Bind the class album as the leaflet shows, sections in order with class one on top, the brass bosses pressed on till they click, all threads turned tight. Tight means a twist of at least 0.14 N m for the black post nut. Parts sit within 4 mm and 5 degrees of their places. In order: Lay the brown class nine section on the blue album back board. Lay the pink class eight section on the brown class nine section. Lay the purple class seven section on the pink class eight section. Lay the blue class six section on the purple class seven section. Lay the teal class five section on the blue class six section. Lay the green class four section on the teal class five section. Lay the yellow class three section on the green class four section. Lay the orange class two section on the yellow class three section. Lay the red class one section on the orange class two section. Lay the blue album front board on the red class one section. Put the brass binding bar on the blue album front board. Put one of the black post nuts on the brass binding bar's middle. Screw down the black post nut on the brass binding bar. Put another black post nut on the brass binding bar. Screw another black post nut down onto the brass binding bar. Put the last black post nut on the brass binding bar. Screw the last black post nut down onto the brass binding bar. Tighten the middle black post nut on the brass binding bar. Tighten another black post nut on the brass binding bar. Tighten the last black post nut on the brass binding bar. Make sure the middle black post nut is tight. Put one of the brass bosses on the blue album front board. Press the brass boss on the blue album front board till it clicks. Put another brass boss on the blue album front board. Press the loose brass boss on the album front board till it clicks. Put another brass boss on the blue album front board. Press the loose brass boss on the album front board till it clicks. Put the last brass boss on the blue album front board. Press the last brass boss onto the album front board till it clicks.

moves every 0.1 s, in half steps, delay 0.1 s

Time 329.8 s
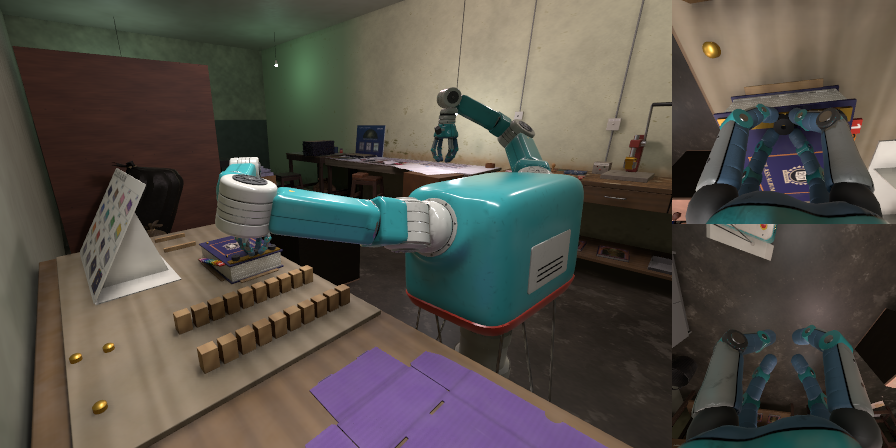C518 R599530560500600500485500599028t500479623i521500623m500521624r479500623e663510558 L440578456501600500481500402019t500516623i516500624m500483624r484500624e459529386

Lt500494497i490500495m500512494r510500495
Lt500488493i482500489m500521489r518500489
Lt500485491i477500486m500525485r523500486
L501498498500508500500t500482489i474500483m500527482r526500483
L501498498502546501500t500477484i468500475m500534474r532500475
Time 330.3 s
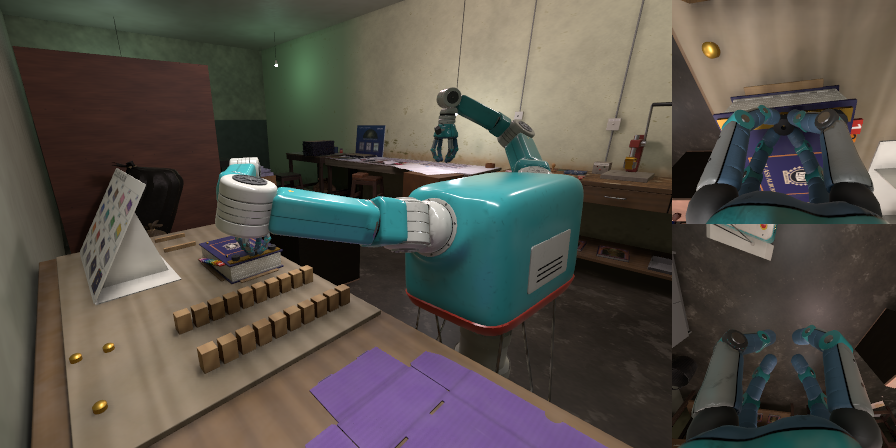C518 R599530560500600500485500599028t500479623i521500623m500521624r479500623e663510558 L440578456501600500481500402016t500514623i515500623m500485623r485500623e459529386

L501496498502588501500i467500474m500535473r533500474e501494503
L500496500502608501500t500477484
L502496501502612501500
L502496501502610501500
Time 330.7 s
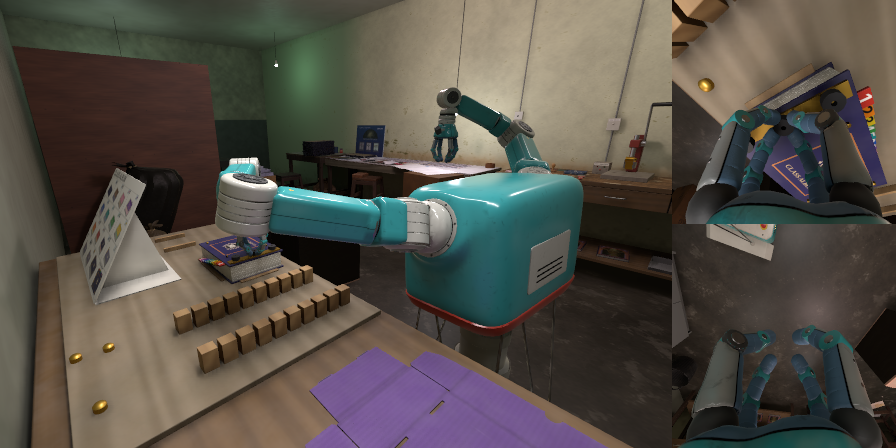C518 R599530560500600500485500599028t500479623i521500623m500521624r479500623e663510558 L440579456501600500442500419015t500513622i514500622m500485623r486500622e459528386

L502496501501612503500
L502496501501614503500
L502496501502612501500
L502496501502612501500
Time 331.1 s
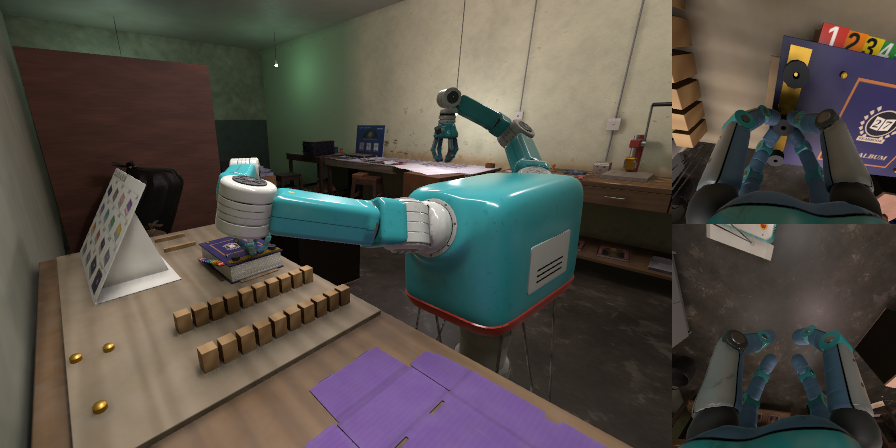C518 R599529560500600500485500599028t500479623i521500623m500521624r479500623e663510558 L440579456500600500400500498015t500514622i514500622m500485623r486500622e459529386

L502496501502612501500
L503496499502612501500
L503496499502614501500e501498498
L504496500501614503500
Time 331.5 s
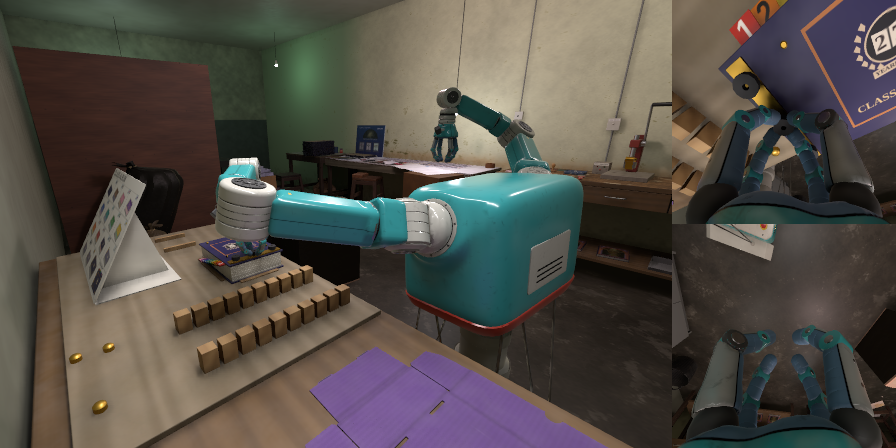C518 R599529560500600500485500599028t500479623i521500623m500521624r479500623e663510558 L440579456501600500430501572015t500514622i514500622m500485623r486500622e459530387

L504496500501606503500
L503496499502584501500
L503496499500558500500
L503496499500544500500
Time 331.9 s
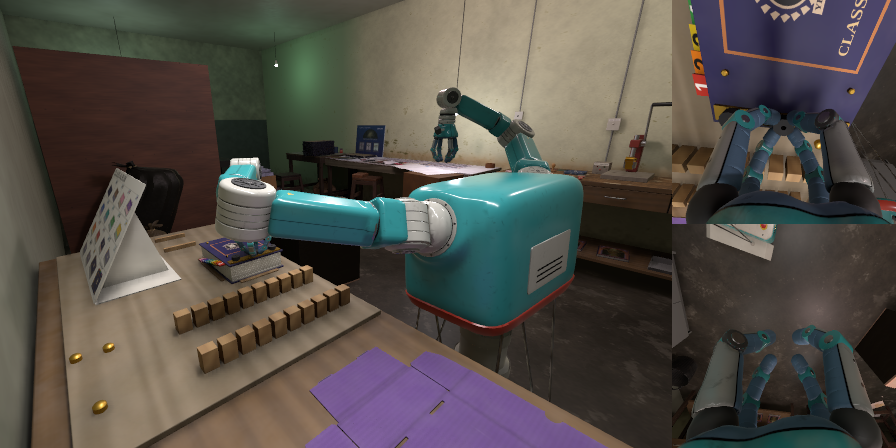C518 R599530560500600500485500599028t500479623i521500623m500521624r479500623e663510558 L440579456500600500497500600015t500514622i514500622m500485623r486500622e459530386

L503496499500538500500
L503496499500528500500
L503496499500520500500
L503496499502516501500
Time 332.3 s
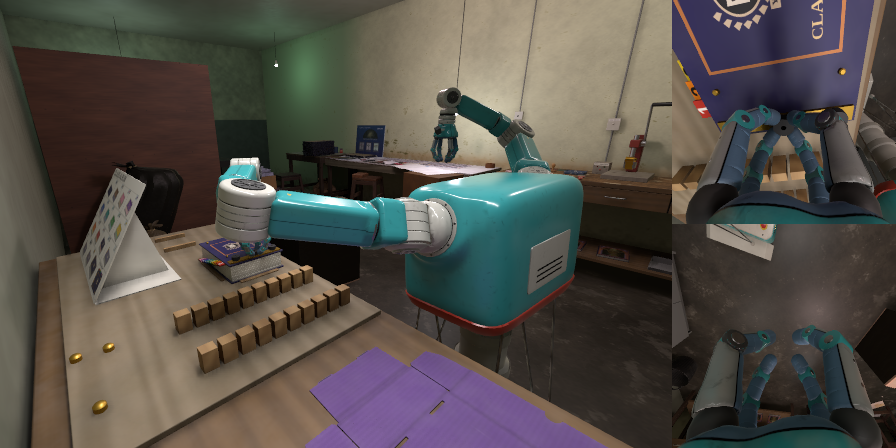C518 R599530560500600500485500599028t500479623i521500623m500521624r479500623e663510558 L440579456500600499524501597015t500514622i514500622m500485623r486500622e459531387

L503496499502514501500
L503496497500514500500
L503496497501514498500
L501496498501514498500
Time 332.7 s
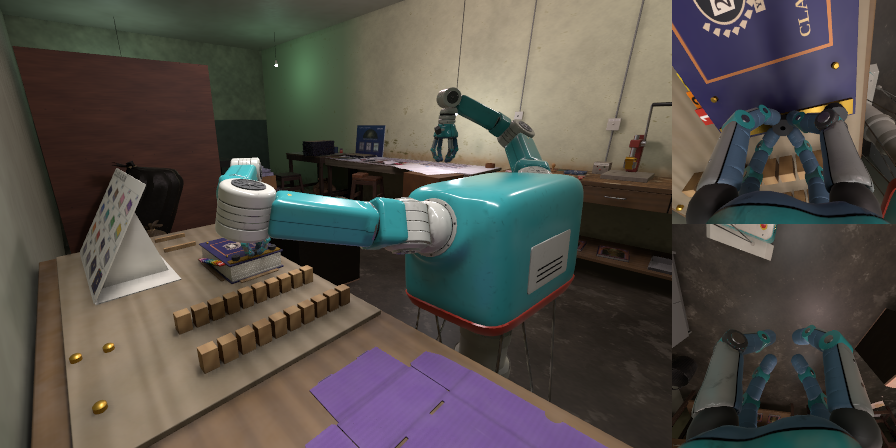C518 R599530560500600500485500599028t500479623i521500623m500521624r479500623e663510558 L440579456500600500534500594015t500513622i515500622m500484623r486500622e459531387

L501496498500514500500
L501496498500514500500
L501496498500514500500
L501496498502514501500i465499473r531499476
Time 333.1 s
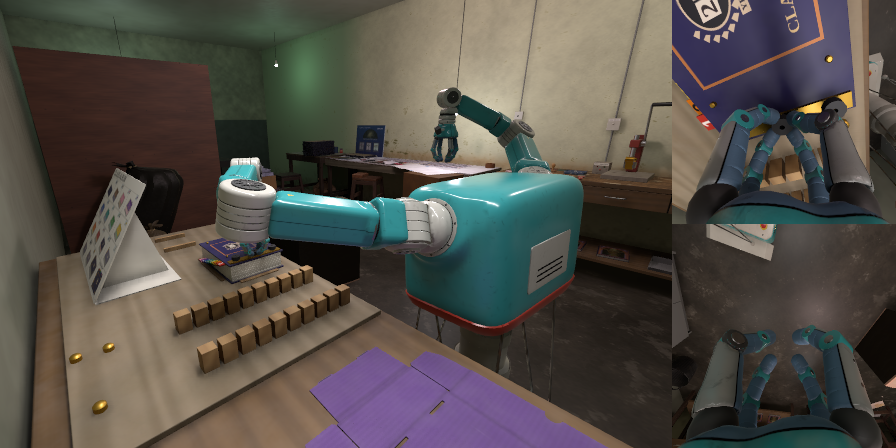C518 R599530560500600500485500599028t500479623i521500623m500521624r479500623e663510558 L441579456501600499543500590015t500513622i515500622m500485623r487500622e459531387

L501496498502516501500
L501496498500526500500i466499473m501536472r531499475
L501496498500536500500
L501496498500540500500e501492503
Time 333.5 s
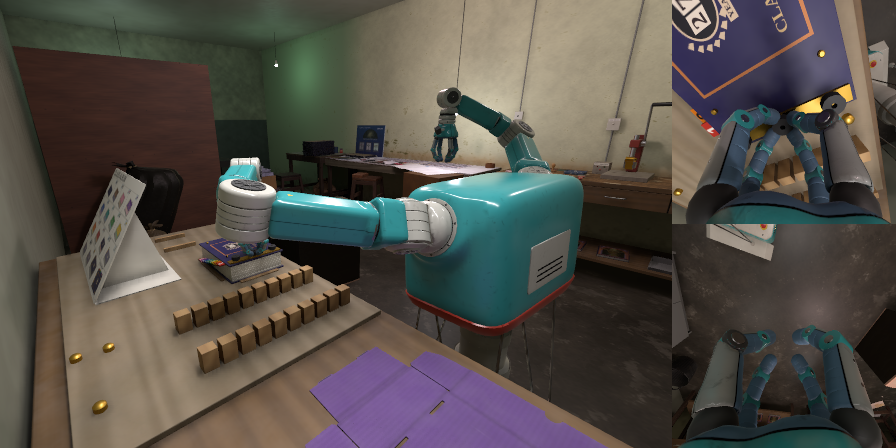C518 R599530560500600500485500599028t500479623i521500623m500521624r479500623e663510558 L441579456500600500555500584015t500513622i515500622m500485623r487500622e459531386

L501496498502538501500
L501498498500496500500
Li466499474m501536472r531499476
L498498499500490500500t500479485i465499473m501536472r530499477
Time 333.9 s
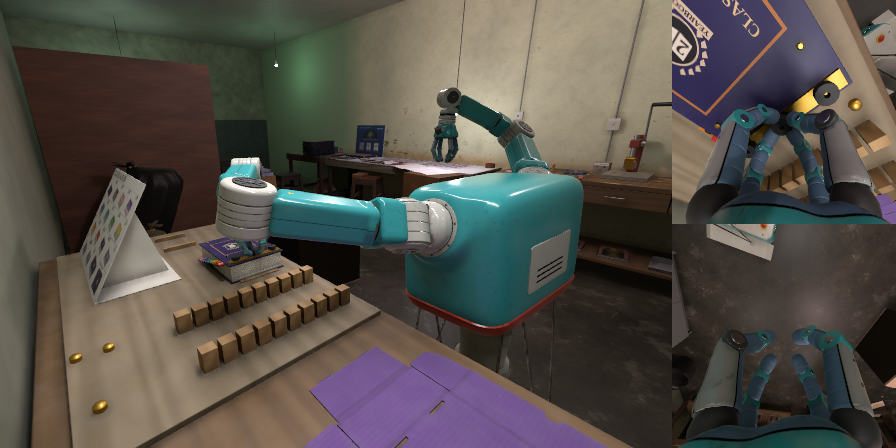C518 R599530560500600500485500599028t500479623i521500623m500521624r479500623e663510558 L441579456500600500568500574015t500513621i516500622m500484623r488500621e459530386

Li465499472m501536471r530499476
L501498498i465499472m502536471r531499476
L501498498500502500500i465499473m502536471r531499476
L501498498500510500500i465499472m502536471r531499476
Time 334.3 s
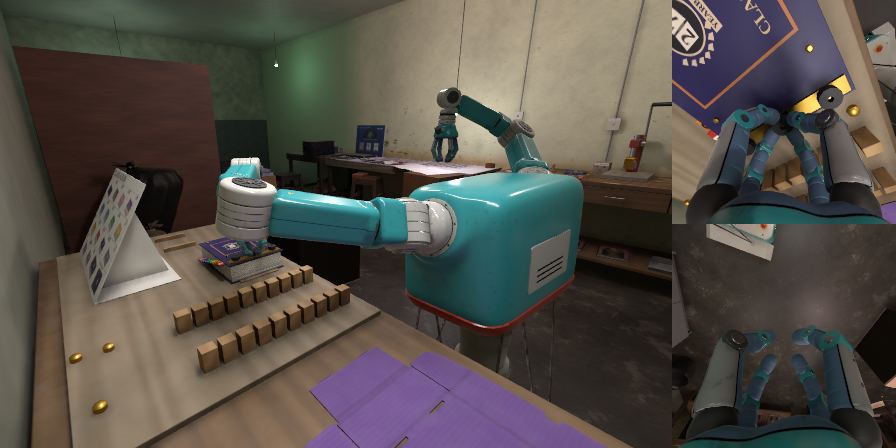C518 R599530560500600500485500599028t500479623i521500623m500521624r479500623e663510558 L441579456500600499564500577015t500513622i515500622m500485623r487500622e459530386

L501498498500522500500i465499472m502536471r531498476
L501498498500528500500i465499473m502535472r531498476
L499498497500528500500i465498474m502536472r530498477
L498496499500528500500t501479486i465498473m502536472r529498477
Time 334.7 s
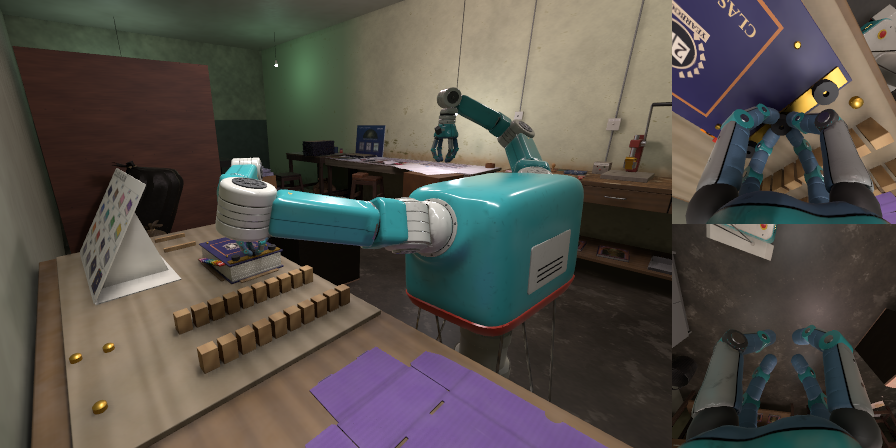C518 R599530560500600500485500599028t500479623i521500623m500521624r479500623e663510558 L441579456500600499575501567014t500512621i516500623m500484623r488500622e459530386

L498496499500528500500t501480487i465498473m502536472r529498478
L498498499503528499500t501480487i464498472m503536471r529498478
L500498500500500500500t501480487i464498472m503536471r528498478
Lt501480486i463498471m503536471r528498478
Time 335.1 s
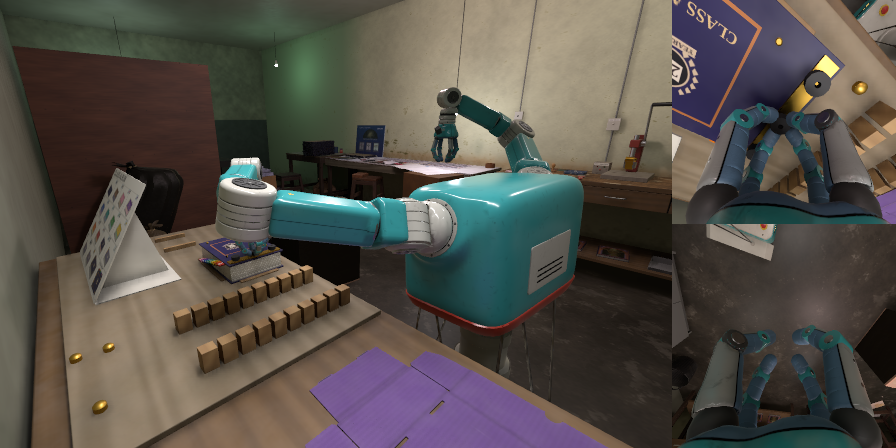C518 R599529560500600500485500599028t500479623i521500623m500521624r479500623e663510558 L441579456500600499585500553014t500513621i517500623m500485623r489500621e459530386

Lt501479486i463498471m503535472r527498479
Lt501480487i463498471m503535472r527498480
Lt501480487i463498471m503536472r527498480
Lt501481487i464498472m502535473r526498481
L500496500t500490495i480499490m502519490r514499493
L500494500t500501500i499500500m500501500r501500500
L500492500500476500500t500502500i501500500m500499500r499500500
L500490500500434500500t500502499i502500499m500498499r498500499
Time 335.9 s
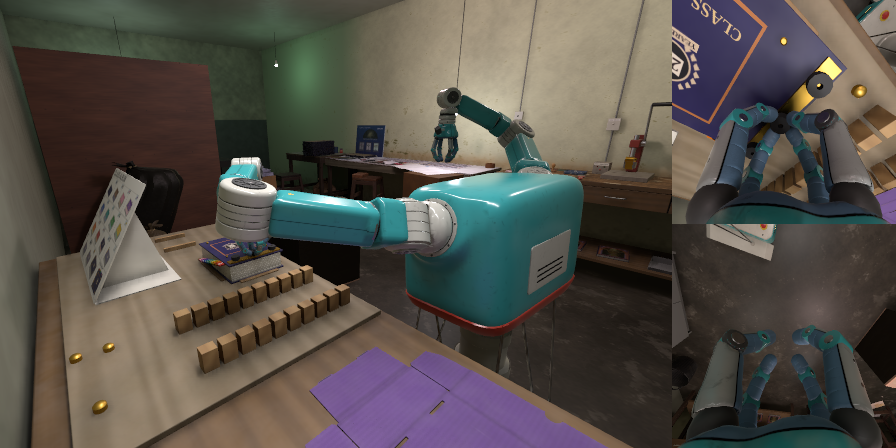C518 R599530560500600500485500599028t500479623i521500623m500521624r479500623e663510558 L441578456500600499582501558016t500513622i518500624m500484624r488500622e459530386

L500484500500408500500t500503499i503500499m500497499r497500499
L502482501500402500500m500497500
L504482502500400500500t500503501m500496500r495500501
L507482505500398500500t500503501r495500501
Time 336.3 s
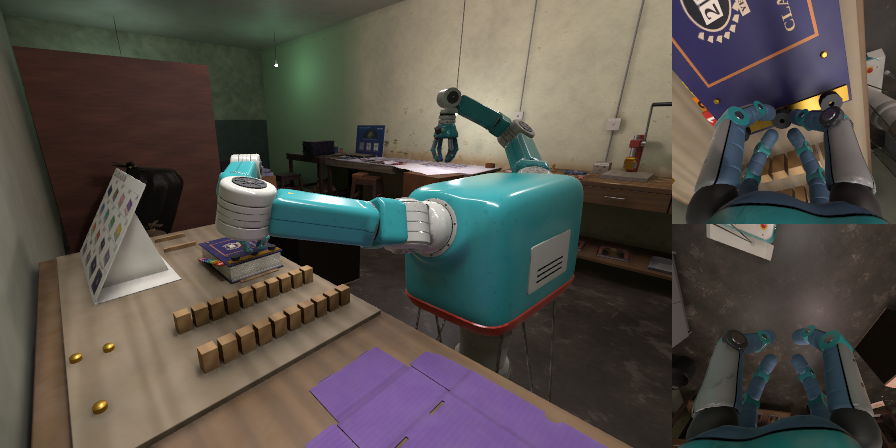C518 R599530560500600500485500599028t500479623i521500623m500521624r479500623e663510558 L441576456500600499536501593022t500517621i521500623m500481623r485500621e459530387

L513486510499398502500t500503502r495500501
L519492516497400501500t500503501
L523498518498400499500i499500500
L522498520500398500500e497496512
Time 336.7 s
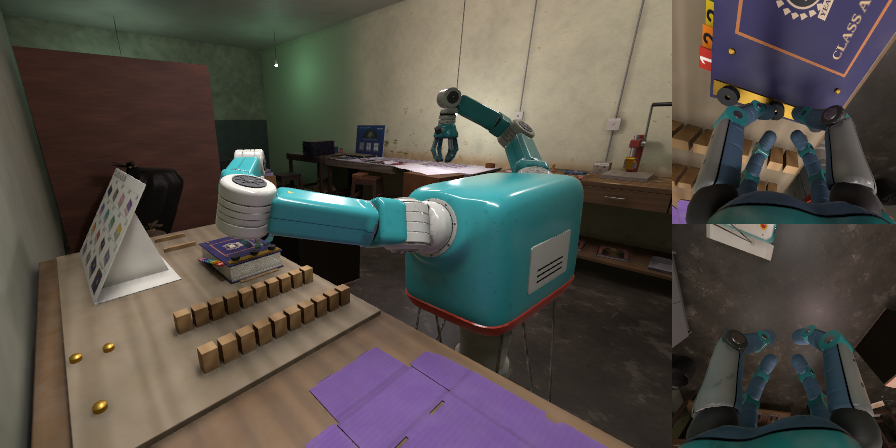C518 R599530560500600500485500599028t500479623i521500623m500521624r479500623e663510558 L443573458500600499464501593028t500520623i522500623m500479623r480500623e458530389

L521498517500400500500r499500500e498492516
L521498517500400500500
L519498516500400500500
L516498515500400500500
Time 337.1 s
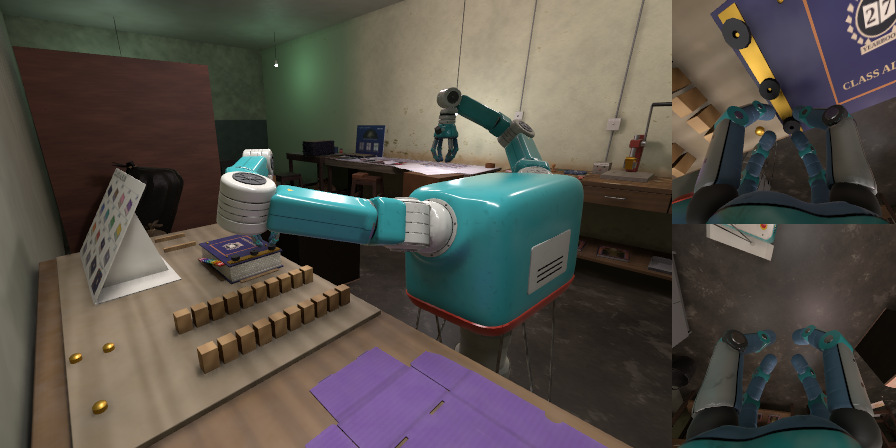C518 R599530560500600500485500599028t500479623i521500623m500521624r479500623e663510558 L448574462500600499410501543030t500521623i521500623m500478623r479500623e458529392

L513502510500398500500
L510506506499398502500
L506510502498398499500
L502510501500400500500
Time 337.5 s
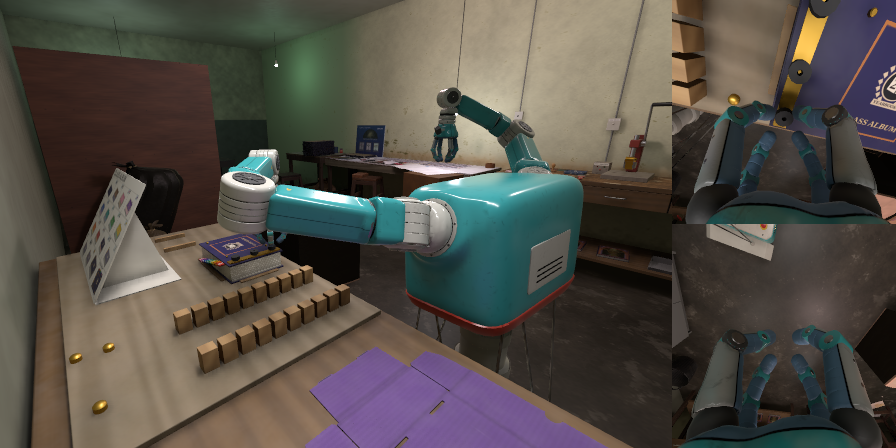C518 R599530560500600500485500599028t500479623i521500623m500521624r479500623e663510558 L450575465500600499405499470030t500521623i521500623m500478623r479500623e457529394

L501508498500400500500
L501506498500398500500i499500500
L501506498500426500500t500496500i495500500m500505500r504500500
L501506498500464500500
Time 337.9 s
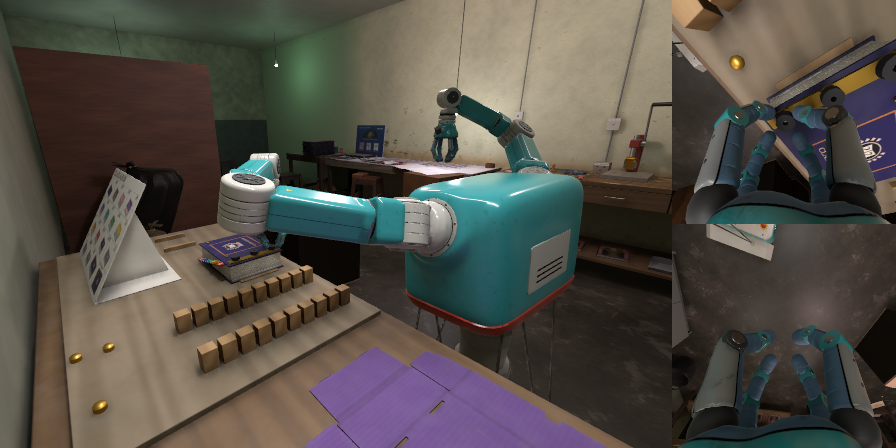C518 R599530560500600500485500599028t500479623i521500623m500521624r479500623e663510558 L451577465500600499449499414030t500521623i521500623m500478623r479500623e457530394

L501504498t500496500i495500500m500505500
Lt500496500i495500500m500505500r504500500
Lt500498500i495500500m500505500r504500500
Lt500501500i494500500m500505500r502500500
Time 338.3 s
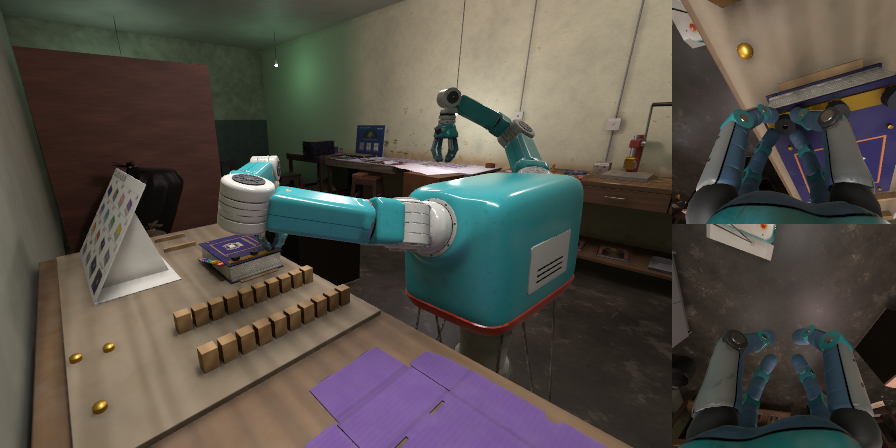C518 R599530560500600500485500599028t500479623i521500623m500521624r479500623e663510558 L451578465500600499464499407020t500517623i516500623m500484623r482500623e457530394

Lt500496498i494500497m500505497r505500498
Lt500490495i486500492m500513492r513500493
Lt500485493i480500487m500519488r520500489
Lt500489495i484500491m500515492r516500492
L501498498500510500500t500487493i481500488m500518489r519500489
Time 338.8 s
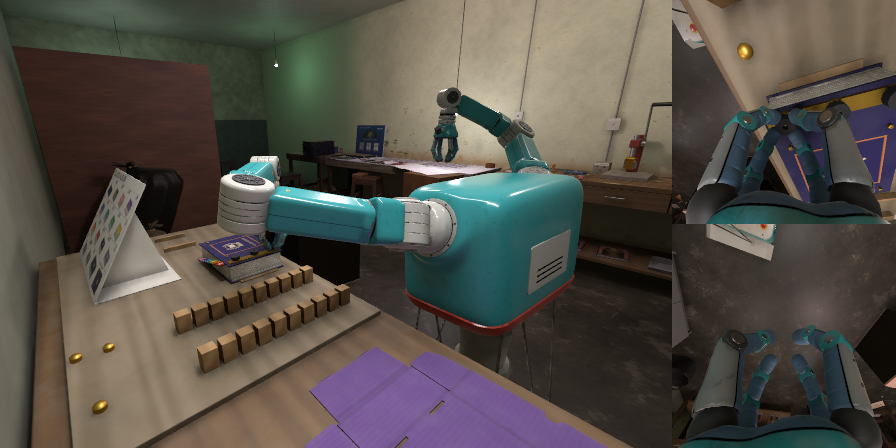C518 R599530560500600500485500599028t500479623i521500623m500521624r479500623e663510558 L451578465500600499463499407016t500516622i513500623m500486622r484500622e457530394

L501496498500548500500t500482490i475500483m500525484r525500484
L501496498500588500500t500481489i473500482m500526483r527500483e501498498
L501496498500606500500i473500481m500527482r527500482
L501496498502608501500t500480488i472500480m500527481r527500482
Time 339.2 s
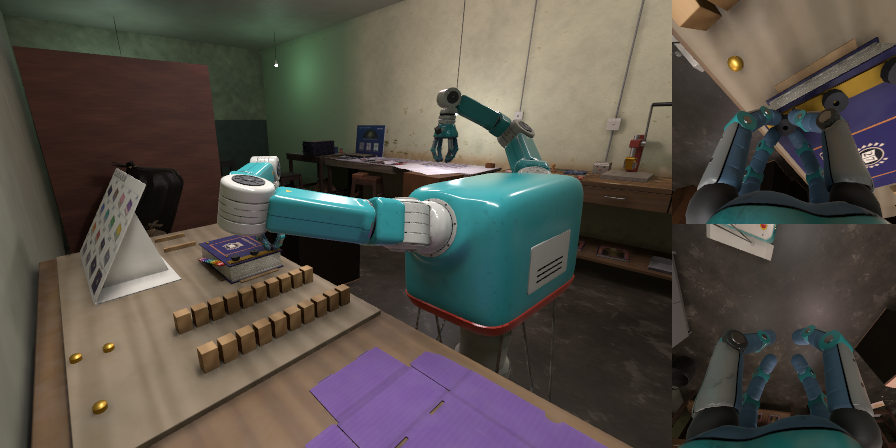C518 R599530560500600500485500599028t500479623i521500623m500521624r479500623e663510558 L451579465500600499434499425015t500515622i513500623m500487622r484500622e457530394

L501496498502610501500i472500479m500528480r528500481
L501496498500610500500t500479487i471500478r528500480
L500496500500610500500m500529479r529500480
L500496500501610498500t500479486i470500477r530500479e500498500
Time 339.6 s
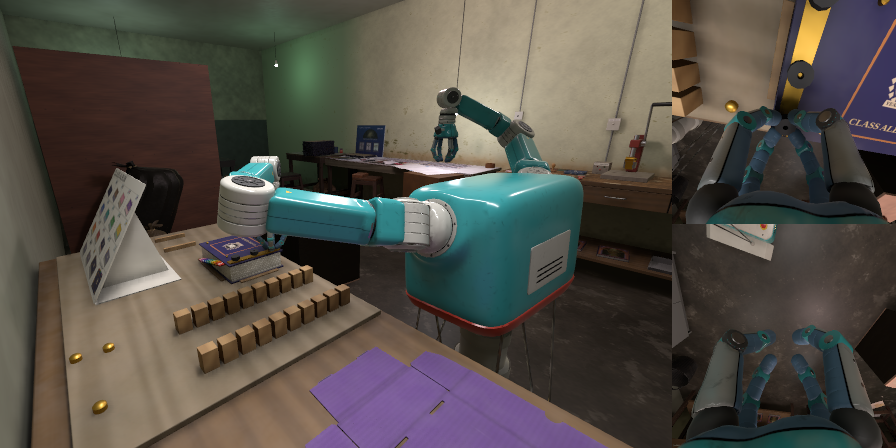C518 R599529560500600500485500599028t500479623i521500623m500521624r479500623e663510558 L450579465500600498400500495015t500515622i513500623m500487622r485500622e457531394

L500496500503610499500t500478485i468500475m500531476r531500477
L500496500503610499500t500476484i467500473m500532474r533500475
L500496500500610500500m500533474
L500496500500604500500
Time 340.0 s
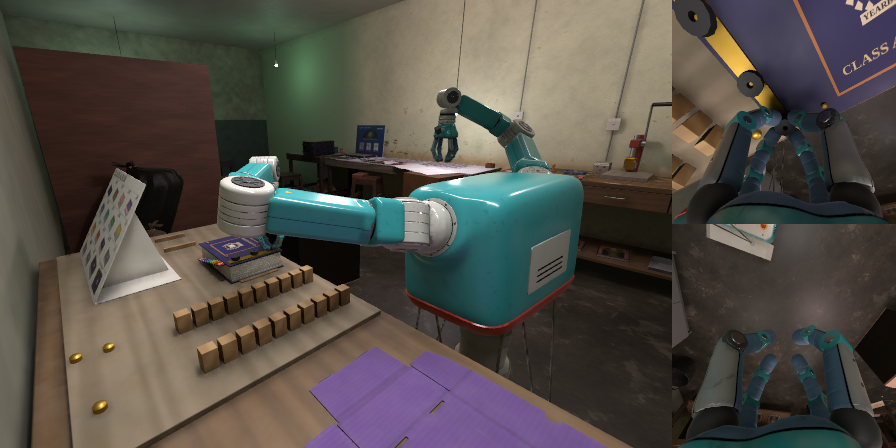C518 R599529560500600500485500599028t500479623i521500623m500521624r479500623e663510558 L450579465500600499427501568015t500515622i513500622m500487622r485500622e457531393

L500496500502580501500
L502496501502552501500
L502496501500540500500
L502496501500538500500
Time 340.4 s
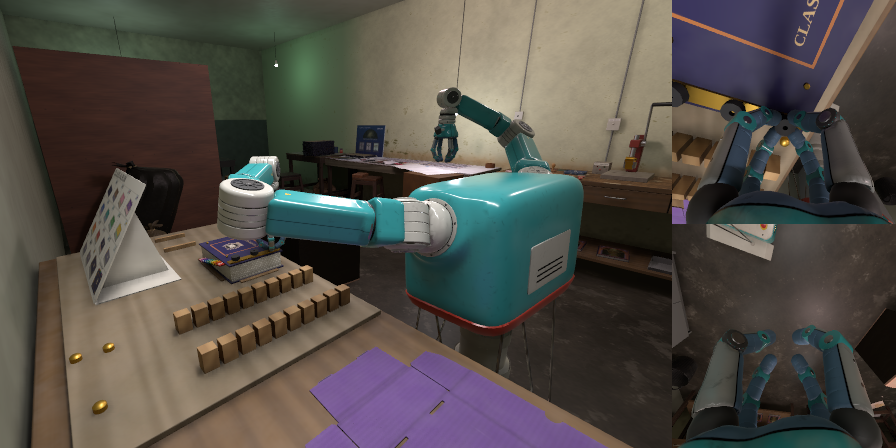C518 R599530560500600500485500599028t500479623i521500623m500521624r479500623e663510558 L450579465500600499477501597015t500515622i513500622m500487622r485500622e457532394

L502496501500528500500
L503496499500518500500
L503496499500514500500
L503496499500514500500
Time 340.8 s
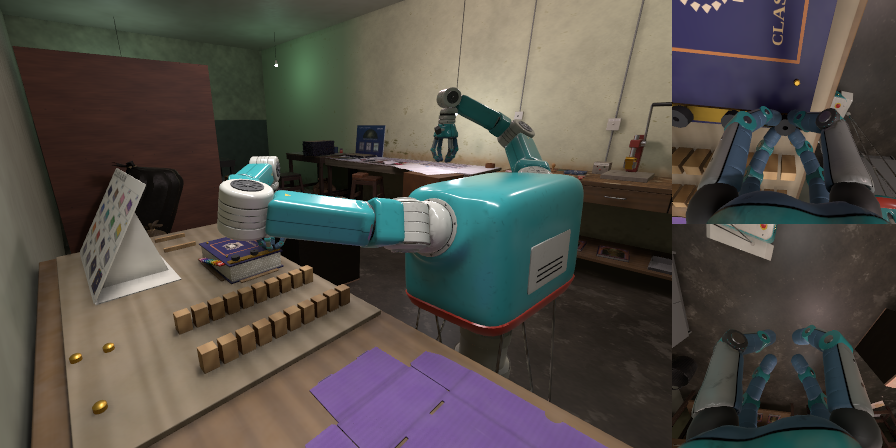C518 R599530560500600500485500599028t500479623i521500623m500521624r479500623e663510558 L450579465500600499498501600015t500515622i513500622m500487622r485500622e456532394

L503496499500514500500
L502496501501514498500
L502496501501514498500
L503496499500514500500
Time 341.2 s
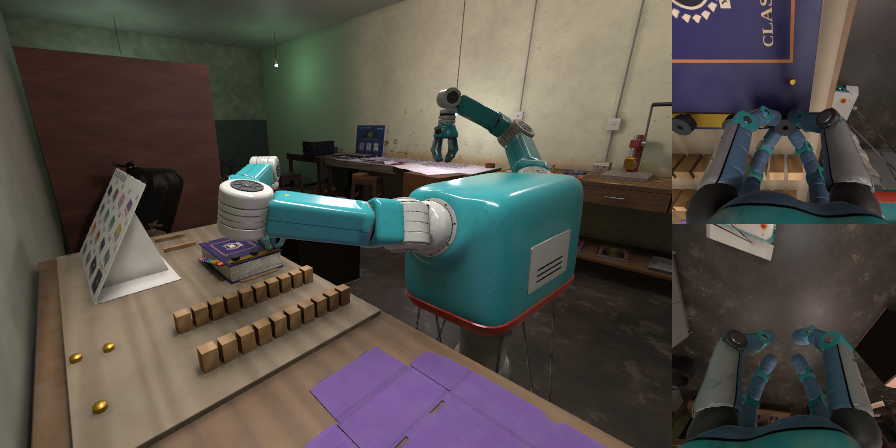C518 R599530560500600500485500599028t500479623i521500623m500521624r479500623e663510558 L450579465500600499507501600015t500515622i513500622m500487622r485500622e456532394

L503496499500514500500
L503496499500514500500
L503496499500512500500
L503496499500516500500
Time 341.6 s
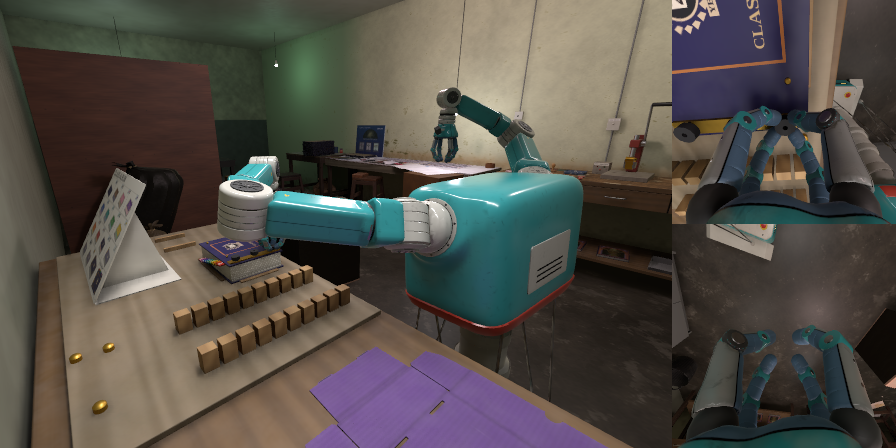C518 R599530560500600500485500599028t500479623i521500623m500521624r479500623e663510558 L450579465500600499517501599015t500515622i513500622m500487622r485500622e456533394

L502496501500526500500
L502496501500534500500
L503496499502538501500e502496496
L503496499502540501500
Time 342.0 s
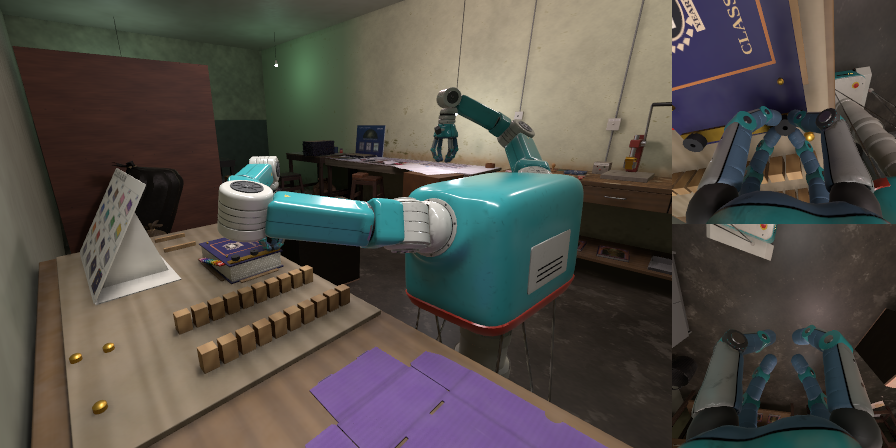C518 R599530560500600500485500599028t500479623i521500623m500521624r479500623e663510558 L450579465500600498533502594015t500515622i513500622m500487622r485500622e456533394

L502496501500540500500
L500496500500538500500
L501496498500528500500
L503496499500518500500
